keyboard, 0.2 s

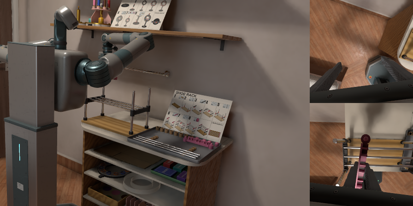R -309 276 1905, 0 100 -1, 77 -1 -64, 21. L -704 342 2000, 0 100 0, 99 0 -13, 128. Base. Camera 602, 2 22 98, 100 -8 0

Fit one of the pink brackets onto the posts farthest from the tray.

R> a26 w13 q3 x21
